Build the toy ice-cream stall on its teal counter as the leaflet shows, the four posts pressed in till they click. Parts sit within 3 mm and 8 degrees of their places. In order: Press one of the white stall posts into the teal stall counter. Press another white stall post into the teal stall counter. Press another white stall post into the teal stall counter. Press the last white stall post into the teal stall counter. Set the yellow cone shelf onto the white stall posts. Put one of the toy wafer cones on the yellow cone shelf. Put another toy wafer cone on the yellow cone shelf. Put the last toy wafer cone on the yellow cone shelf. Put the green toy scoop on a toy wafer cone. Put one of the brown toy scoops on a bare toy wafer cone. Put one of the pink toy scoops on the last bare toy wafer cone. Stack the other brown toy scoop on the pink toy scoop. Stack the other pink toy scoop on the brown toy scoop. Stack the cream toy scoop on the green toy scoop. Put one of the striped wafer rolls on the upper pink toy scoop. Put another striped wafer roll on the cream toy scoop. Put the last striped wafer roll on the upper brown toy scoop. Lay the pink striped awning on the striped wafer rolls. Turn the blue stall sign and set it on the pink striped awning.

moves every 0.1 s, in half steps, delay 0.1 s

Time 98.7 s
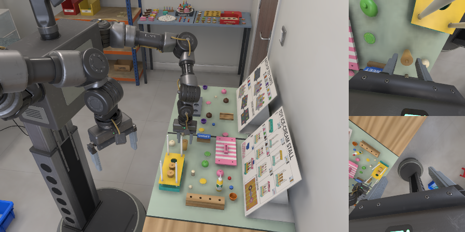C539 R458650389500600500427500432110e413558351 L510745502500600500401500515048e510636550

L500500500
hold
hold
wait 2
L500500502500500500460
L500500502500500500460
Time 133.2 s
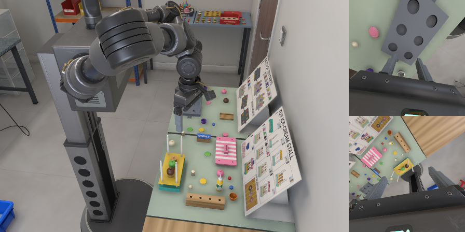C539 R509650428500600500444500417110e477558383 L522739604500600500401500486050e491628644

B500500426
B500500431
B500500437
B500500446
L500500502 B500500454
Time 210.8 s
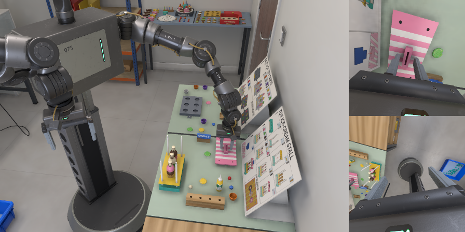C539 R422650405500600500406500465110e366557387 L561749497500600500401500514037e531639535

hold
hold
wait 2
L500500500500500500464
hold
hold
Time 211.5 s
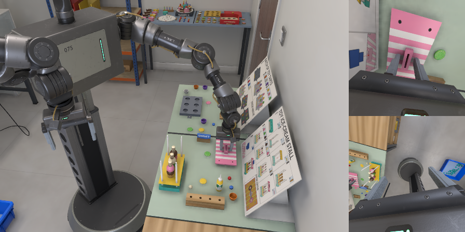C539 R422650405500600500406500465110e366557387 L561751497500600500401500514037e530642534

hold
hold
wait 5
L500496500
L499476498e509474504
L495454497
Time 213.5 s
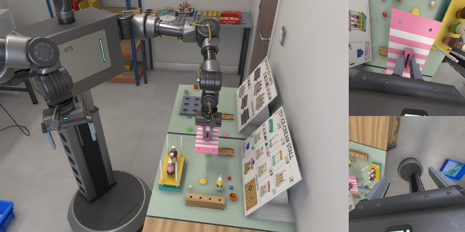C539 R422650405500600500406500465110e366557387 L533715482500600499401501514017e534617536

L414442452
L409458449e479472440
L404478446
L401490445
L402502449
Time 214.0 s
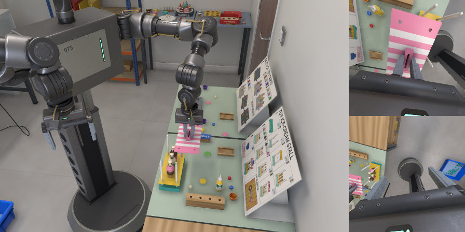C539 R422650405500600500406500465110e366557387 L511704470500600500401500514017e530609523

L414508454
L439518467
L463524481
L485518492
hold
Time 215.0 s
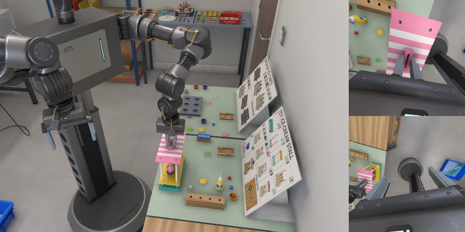C539 R421650405500600500406500465110e366557387 L494708461500600500401500514017e523614509

L500514500
L501514502
L500512500
L500512500
L500512500
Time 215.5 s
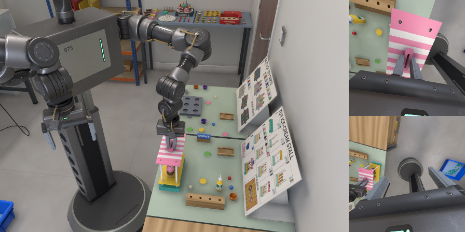C539 R422650405500600500406500465110e366557387 L495711461500600500401500514017e523616509

L500512500
L500510500
hold
hold
hold
L500500500500500500513
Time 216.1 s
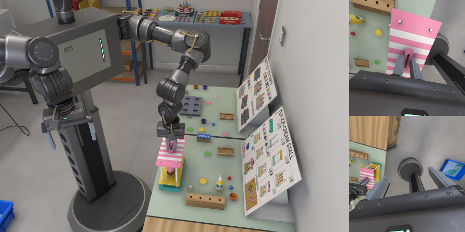C539 R421650405500600500406500465110e366557387 L495713461500600500401500515017e522618508

hold
hold
hold
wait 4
L501490502e500484494
L501468502e502470499
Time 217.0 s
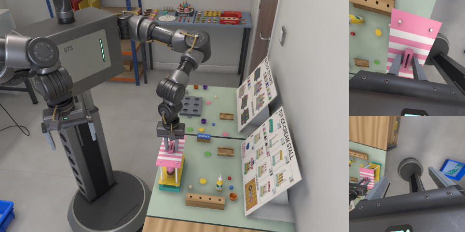C539 R422650405500600500406500465110e366557387 L495713461500600500401500515030e522618508

Re500502500 L503450503500504500500
L507446510500510500500e506456513
L519462530500522500500e511458526
L533478551500538500500e524462547
L547502572500554500500
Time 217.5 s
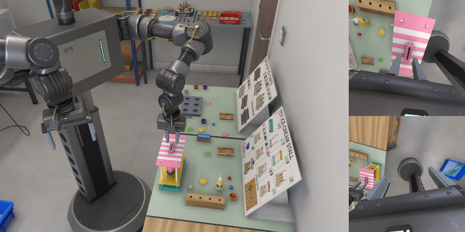C539 R421650405500600500406500465110e366557387 L496704463500600500402500521030e524609511

L559514585500566500500
L564520592500572500500
L564524592500574500500
L561536591502572499500e527508588
L556552586502566499500e519520576
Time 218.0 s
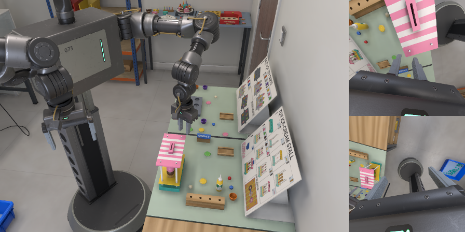C539 R422650405500600500406500465110e366557387 L510706483500600499427500569030e533608531

L553562578500562500500e516526572
L553568576500560500500e515544575
L553568576500560500500e508556579
L552572579499560498500e505562584
L550568575499560498500e501550577
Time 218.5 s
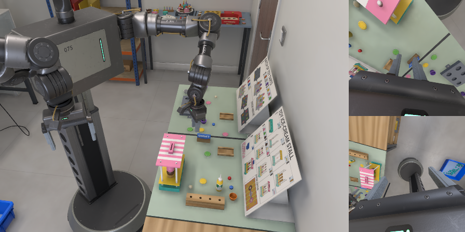C539 R421650405500600500406500465110e366557386 L522719501500600500468500595030e537616550

L548568574499558498500e496550568
L539562557500548500500e495542547
L525554539500532500500
L514538519500516500500
L506518507499506498500
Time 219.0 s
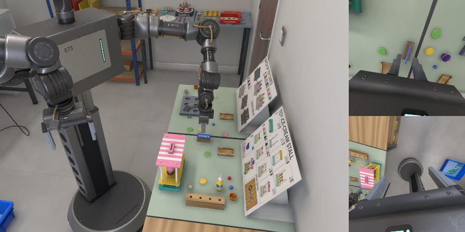C539 R422650405500600500406500465110e366557387 L534737518500600500515500599030e536627564

hold
hold
hold
hold
hold
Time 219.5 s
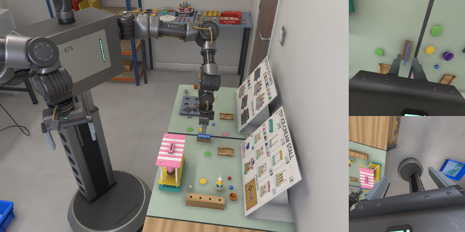C539 R421650405500600500406500465110e366557387 L535739519500600500518500598030e536628564

L500522500500500500492
L500544500
L500556500
L501550498
L500532500
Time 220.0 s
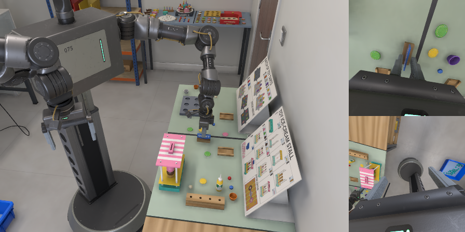C539 R422650405500600500406500465110e366557387 L535747519500600500518500598022e536633562

hold
hold
hold
hold
L500500500500502500478
hold
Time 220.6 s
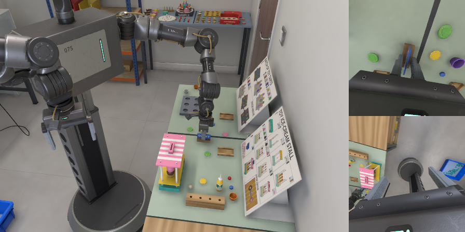C539 R421650405500600500406500465110e366557387 L535750519500600500518500598022e535636561

hold
hold
hold
hold
hold
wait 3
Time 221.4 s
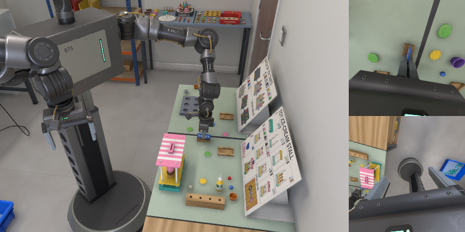C539 R422650405500600500406500465110e366557387 L535750519500600500518500598003e535636561

L500496500
L500478500
L499454496
L493430490500508500500
L483418478501518502500e509444495
L469414457501532502500
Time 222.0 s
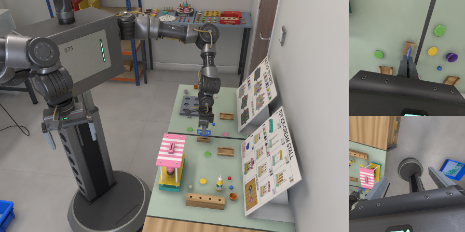C539 R422650405500600500406500465110e366557387 L534741518501600499521500598003e536631563

L458416439501544502500
L453416428500552500500
L453418428500554500500
L451418429500554500500
L451420431502554499500e491442426
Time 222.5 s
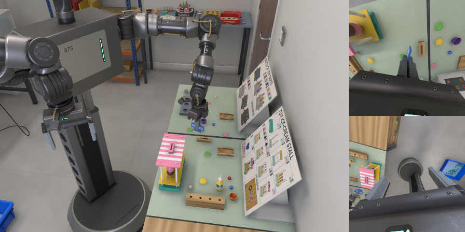C539 R422650405500600500406500465110e366557387 L524720503500600499557501582003e537618554

Re500500500 L451418429502554499500e486438423
L448422427501556502500e483438426
L444436420501560502500
L441458415500564500500
L439472409500568500500
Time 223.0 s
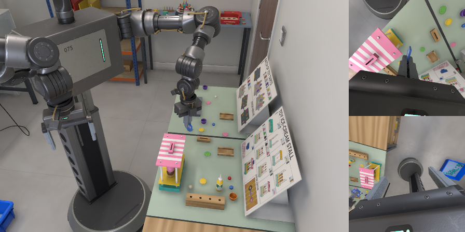C539 R421650405500600500406500465110e366557387 L511702485500600500589500545003e534604535

L436480406500570500500
L437490410498568501500
L445502422498560501500
L461516444498542501500
L479524469500524500500
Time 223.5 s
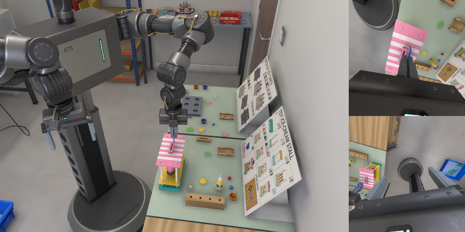C539 R421650405500600500406500465110e366557387 L496699464500600500600500492003e524601512

L492520488
hold
L501502502
hold
hold
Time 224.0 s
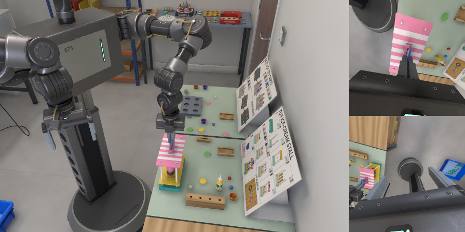C539 R422650405500600500406500465110e366557387 L495703461500600500599500486003e521603507

L500506500
L500512500
L501516502e496504495
L501516502
L500514500
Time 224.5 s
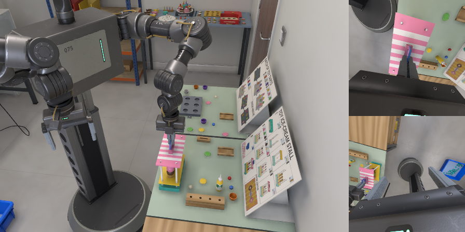C539 R422650405500600500406500465110e366557387 L495705461500600500599500486003e521604507

L500514500
L500514500
L500514500
L500510500
hold
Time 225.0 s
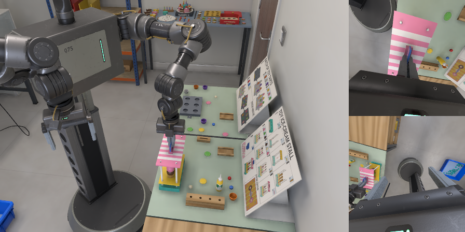C539 R422650405500600500406500465110e366557387 L495708461500600500599500486003e521606506

hold
hold
L498500501500502500527
hold
L500500500
hold
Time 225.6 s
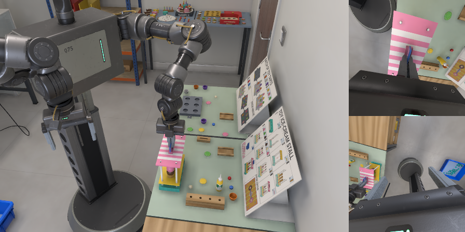C539 R422650405500600500406500465110e366557387 L494709461500600500599500485010e521607506

hold
hold
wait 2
L500490500
L500472500
L499448502
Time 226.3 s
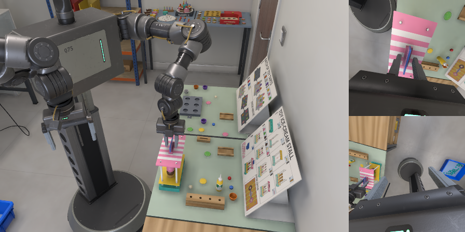C539 R422650405500600500406500465110e366557387 L495708461500600500599500485030e521607506

L496430507
L489422520
L480430539
L476446546
L477462544
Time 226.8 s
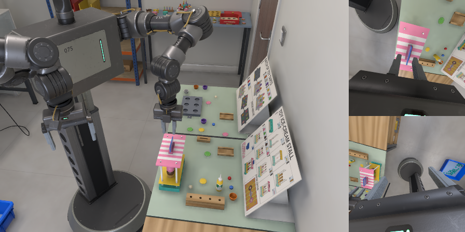C539 R421650405500600500406500465110e366557387 L492692466500600499599500485030e522595511

L485478529
L494490514
hold
hold
hold
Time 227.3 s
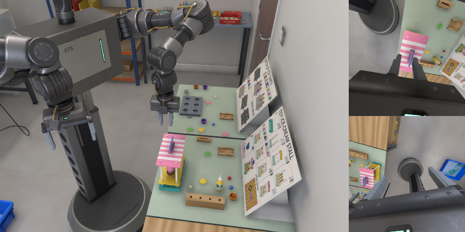C539 R422650405500600500406500465110e366557387 L489687471500600500599500485030e523591515

hold
hold
hold
hold
hold
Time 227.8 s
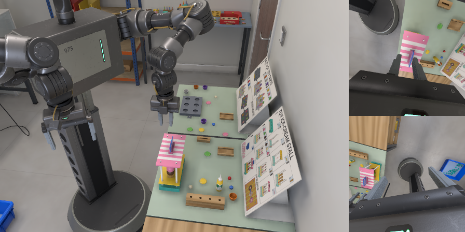C539 R422650405500600500406500465110e366557387 L489688471500600500599500485030e523591514

hold
hold
hold
hold
hold
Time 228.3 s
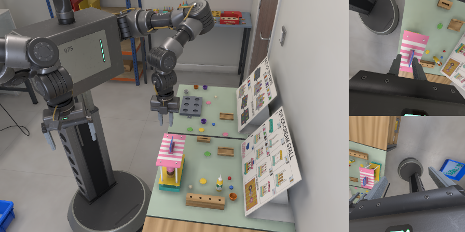C539 R422650405500600500406500465110e366557387 L489688471500600500599500485030e523591514

done
